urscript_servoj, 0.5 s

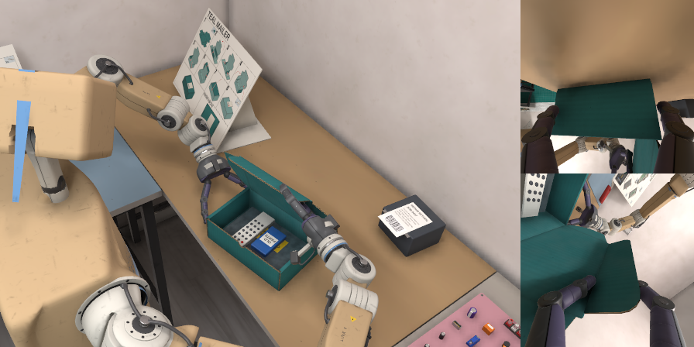R joints 71 46 -79 89 -4 43 37, 477 -75 228, 8 99 6, -58 0 81, 38, tips 0 -25 145, 0 30 147. L joints 91 42 -117 89 -12 35 -27, 437 109 41, -1 -85 -53, 100 0 -1, 126, tips 0 81 143, 0 -79 143. Torso joints 418. Base. Camera -34 -668 1019, 42 59 -68, 83 -56 3
servoj([1.2341, 0.7974, -1.3783, 1.5531, -0.0748, 0.7560, 0.6430]) # right
rq_move(178) # right
set_thumb([0.000, -0.025, 0.145]) # right
set_index([0.000, 0.030, 0.147]) # right
servoj([1.5830, 0.7354, -2.0503, 1.5570, -0.2161, 0.6059, -0.4751]) # left
rq_move(0) # left
set_thumb([0.000, 0.081, 0.143]) # left
set_index([0.000, -0.079, 0.143]) # left
set_torso([0.418])
set_base([0.000, 0.000, 0.0000])

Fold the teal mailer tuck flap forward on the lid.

servoj([1.2277, 0.7817, -1.3993, 1.5194, -0.0546, 0.7877, 0.5611]) # right
rq_move(221) # right
set_thumb([0.000, -0.022, 0.145]) # right
set_index([0.000, 0.021, 0.145]) # right
servoj([1.5827, 0.7344, -2.0503, 1.5546, -0.2164, 0.6073, -0.4749]) # left
set_thumb([0.000, 0.079, 0.143]) # left
set_index([0.000, -0.079, 0.144]) # left
set_base([0.000, 0.000, -0.0001])
